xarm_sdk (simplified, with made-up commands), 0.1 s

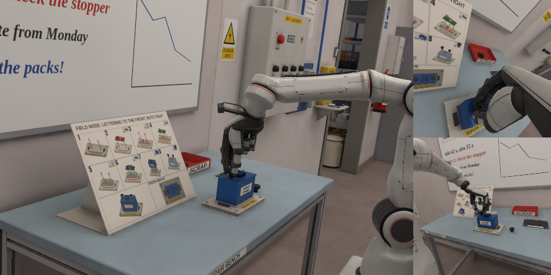R 548 96 131, 0 0 -100, 70 -71 0, 22, tips 21 44 176, 34 85 178, 9 89 178, -15 61 79, -31 59 72. Base. Camera -67 1358 513, 48 -85 -21, -85 -51 10
arm.set_servo_cartesian([548.4, 95.7, 130.9, 179.9, 0.2, 44.4])
arm.set_gripper_position(136)
arm.move_thumb(20.6, 43.5, 176.5)
arm.move_index(33.9, 84.7, 177.7)
arm.move_middle(9.1, 88.5, 177.7)
arm.move_ring(-14.7, 60.9, 79.3)
arm.move_little(-31.3, 59.1, 72.1)
base.move(0.0, 0.0, 0.0)

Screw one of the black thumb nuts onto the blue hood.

arm.set_servo_cartesian([552.3, 90.7, 131.4, 179.9, 0.3, 44.4])
arm.set_gripper_position(155)
arm.move_thumb(20.7, 42.3, 176.0)
arm.move_index(33.9, 87.2, 177.7)
arm.move_middle(9.0, 91.5, 177.7)
arm.move_ring(-15.0, 61.4, 78.9)
arm.move_little(-30.7, 59.1, 72.0)
base.move(0.1, 0.0, 0.0)
